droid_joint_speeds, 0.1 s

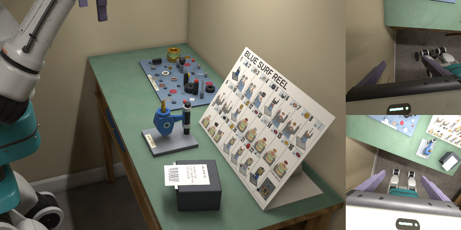R joints 139 1 -99 70 139 -99 70, 369 46 405, 0 0 -100, 0 -100 0, 128. L joints 14 132 1 99 133 -98 7, 314 451 374, 0 0 -100, 0 -100 0, 128. Torso joints 323. Base. Camera -3 -948 757, 45 69 -56, 84 -54 1

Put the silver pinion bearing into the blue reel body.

[-0.04, -0.02, -0.02, -0.06, -0.02, -0.02, -0.04, 0.00, -0.12, 0.01, 0.04, -0.05, 0.00, 0.03, -0.01, 0.00, 0.000, 0.059, 0.000, 0.00]
